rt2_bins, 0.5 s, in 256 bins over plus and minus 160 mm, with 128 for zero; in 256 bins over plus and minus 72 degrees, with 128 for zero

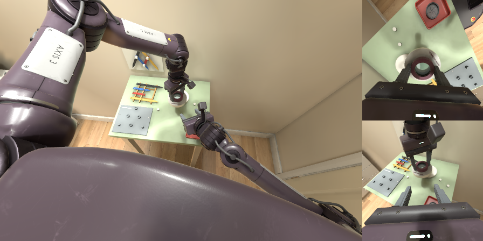R 444 89 197, 63 52 -58, 64 -77 0, 60. L 561 188 143, 0 0 -100, -87 50 0, 58. Camera 117 21 759, 45 15 -88, 31 -95 0

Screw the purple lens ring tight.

0 128 128 128 128 128 128 117 128 128 128 128 128 92 143
